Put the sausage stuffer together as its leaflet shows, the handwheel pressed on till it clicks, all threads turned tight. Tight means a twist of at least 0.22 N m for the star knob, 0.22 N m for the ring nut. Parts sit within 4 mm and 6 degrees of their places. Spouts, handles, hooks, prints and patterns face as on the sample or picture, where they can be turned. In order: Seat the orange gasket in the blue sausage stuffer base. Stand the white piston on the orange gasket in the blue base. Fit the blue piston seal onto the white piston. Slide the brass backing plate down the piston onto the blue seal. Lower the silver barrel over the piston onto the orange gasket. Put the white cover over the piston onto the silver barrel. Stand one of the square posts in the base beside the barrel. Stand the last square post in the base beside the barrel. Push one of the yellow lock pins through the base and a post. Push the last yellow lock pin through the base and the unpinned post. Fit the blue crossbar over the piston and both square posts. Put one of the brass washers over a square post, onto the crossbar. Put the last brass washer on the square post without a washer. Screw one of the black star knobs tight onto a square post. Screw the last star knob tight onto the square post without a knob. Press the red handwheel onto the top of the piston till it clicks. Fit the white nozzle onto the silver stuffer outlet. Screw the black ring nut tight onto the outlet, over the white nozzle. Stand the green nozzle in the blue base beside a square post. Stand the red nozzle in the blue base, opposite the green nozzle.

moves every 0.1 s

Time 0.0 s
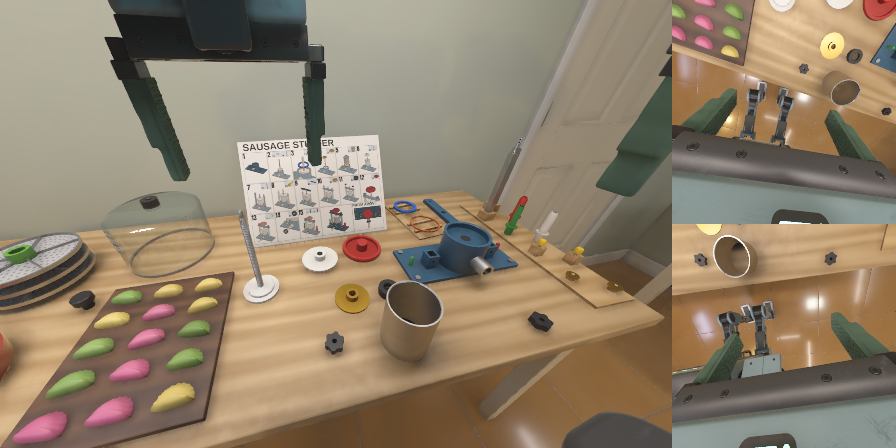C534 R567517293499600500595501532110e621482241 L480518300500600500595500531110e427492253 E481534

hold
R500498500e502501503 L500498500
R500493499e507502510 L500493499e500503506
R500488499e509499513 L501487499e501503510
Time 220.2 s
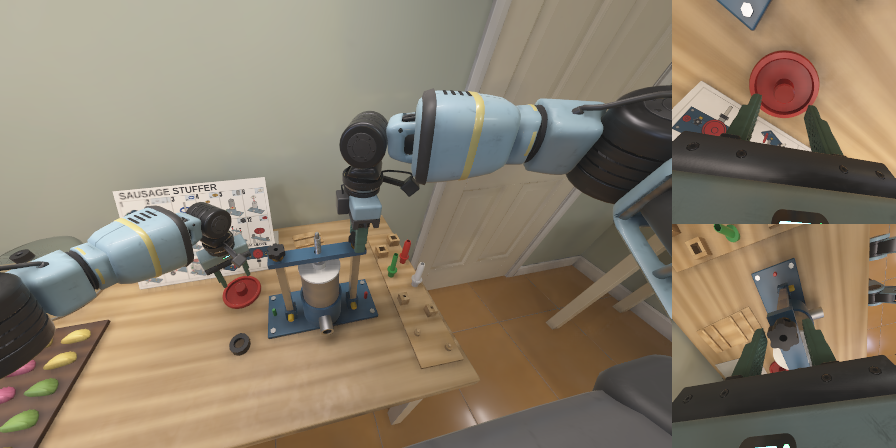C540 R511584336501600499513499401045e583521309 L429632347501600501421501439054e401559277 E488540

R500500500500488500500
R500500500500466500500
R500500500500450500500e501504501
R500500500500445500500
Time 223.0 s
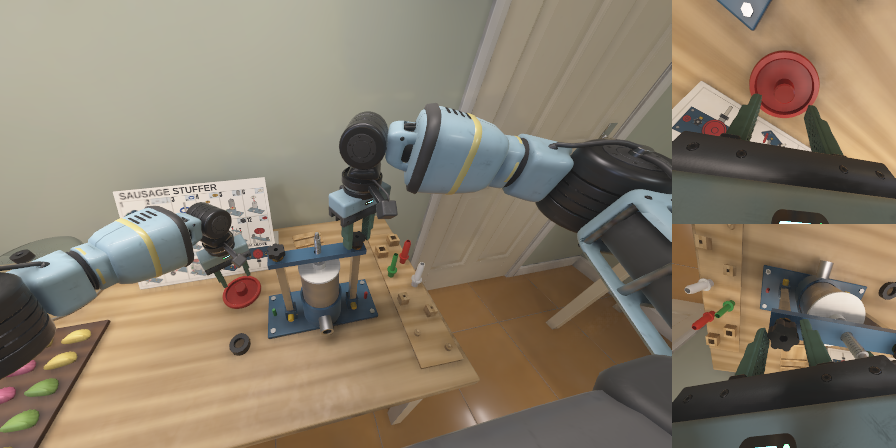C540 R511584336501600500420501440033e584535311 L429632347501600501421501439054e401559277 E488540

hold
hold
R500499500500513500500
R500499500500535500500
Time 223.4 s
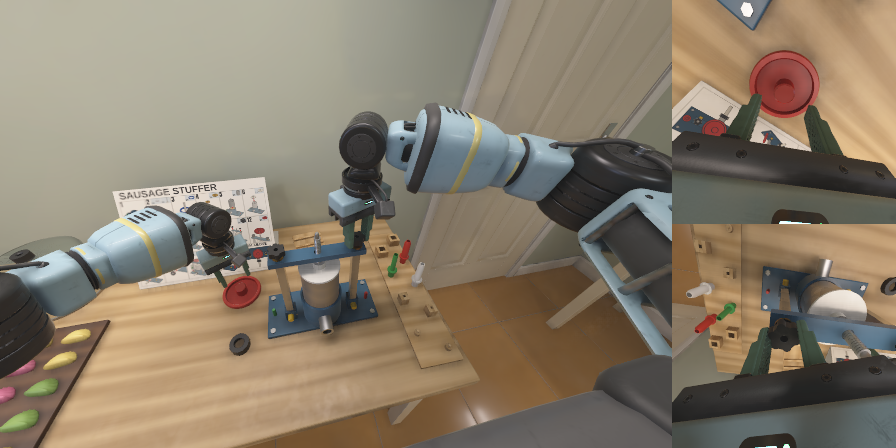C540 R511584336501600500413501451032e584535311 L429632347501600501421501439054e401559277 E488540

R500499500501550500500e501495499
R500499500501554500500
R500499500500556500500
R500499500500556500500e498495500
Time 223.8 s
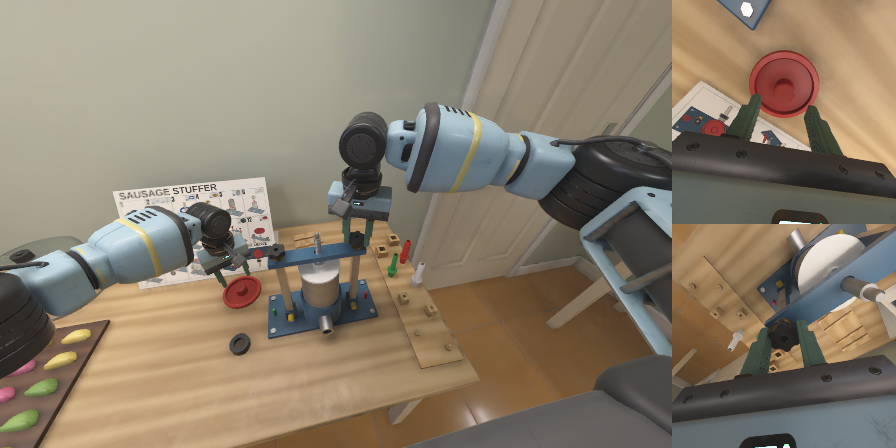C540 R511584336501600499405501530032e584534311 L429632347501600501421501439054e401559277 E488540

R500499500501555500500
R500499500500555500500
R500499500500556500500e500495499
R500499500500555500500
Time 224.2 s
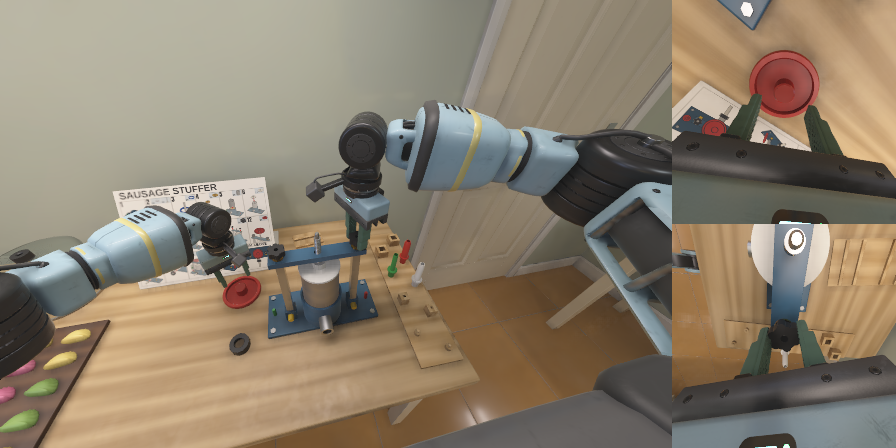C540 R511584336501600499458501591032e583532311 L429632347501600501421501439054e401559277 E488540

R501499500500555500500
R501499500500556500500e500493499
R501499500500556500500
R501499500500555499500
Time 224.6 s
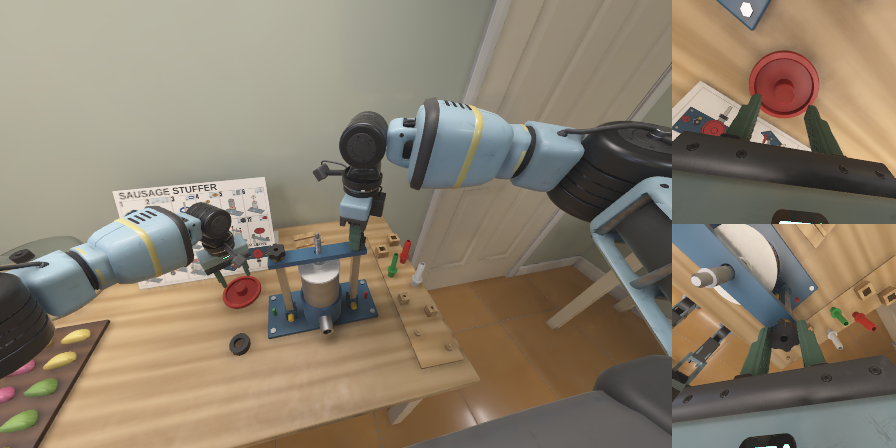C540 R511584336501600499539500592032e584530311 L429632347501600501421501439054e401559277 E488540

R501499500500555500500e500495499
R501499499500555500500
R500499499500556500500e499494499
R500499499499556500500
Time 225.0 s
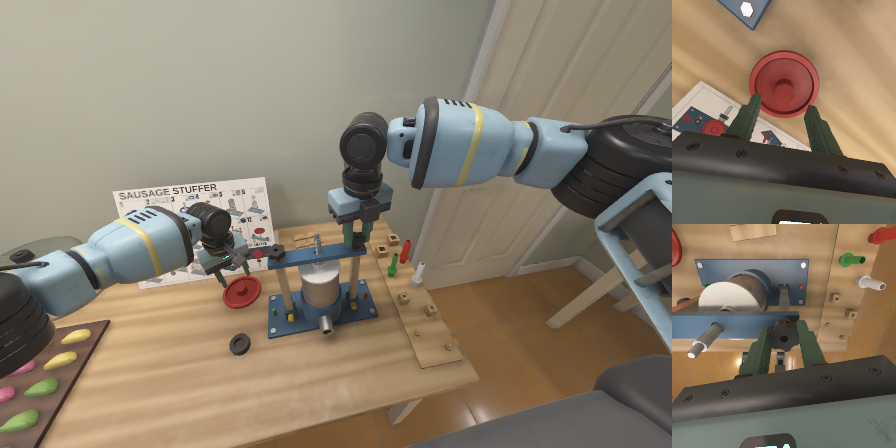C540 R511584336501600499594500533032e584528310 L429632347501600501421501439054e401559277 E488540

R500499499499555500500e499494499
R500499499499555500500
R500499499500555500500e500492498
R500499499500555500500
